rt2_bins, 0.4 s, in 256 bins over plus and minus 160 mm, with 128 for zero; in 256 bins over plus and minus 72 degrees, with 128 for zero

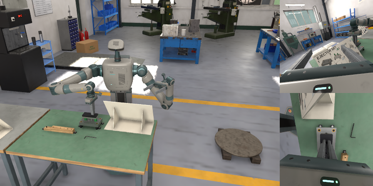R 477 -186 981, 0 0 -100, 95 -30 0, 9. L 441 318 1184, 71 -70 -7, -71 -70 -13, 128. Base. Camera 2160 282 2002, -90 -3 -44, -3 100 -1

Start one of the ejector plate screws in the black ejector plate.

0 128 128 129 128 128 43 255 128 128 128 128 128 128 0 128 128 128
